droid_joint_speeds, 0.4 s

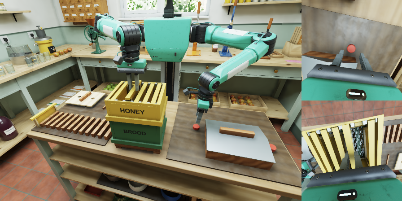R joints 104 8 -104 57 -73 86 43, 735 -23 296, 3 0 -100, 7 -100 0, 17. L joints 89 48 -107 95 -88 69 -44, 610 267 91, 0 -10 -99, -100 0 0, 52. Torso joints 662. Camera 1273 218 587, -81 -25 -52, -28 96 -4

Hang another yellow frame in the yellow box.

[-0.05, -0.01, -0.01, -0.01, -0.01, -0.02, -0.01, 1.00, 0.00, 0.00, 0.00, 0.00, 0.00, 0.00, 0.00, 0.53, 0.000]
